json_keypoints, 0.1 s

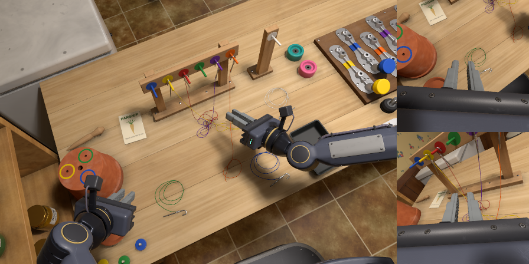R 614 34 143, 85 45 -25, 32 -84 -44, 15. L 479 362 205, 48 -32 -82, -56 -83 0, 15. Camera 276 212 879, 40 -9 -91, -33 -94 -6
{"right": {"points": [511.5, -20.4, 173.4, 608.4, 48.7, 150.4, 619.4, 19.6, 135.3]}, "left": {"points": [421.8, 401.2, 303.4, 469.3, 348.2, 205.3, 488.8, 376.7, 205.4]}}

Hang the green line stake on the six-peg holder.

{"right": {"points": [499.2, 5.7, 182.3, 591.7, 74.9, 145.5, 599.6, 46.3, 127.8]}, "left": {"points": [421.6, 401.4, 303.4, 469.1, 348.3, 205.3, 488.6, 376.9, 205.4]}}
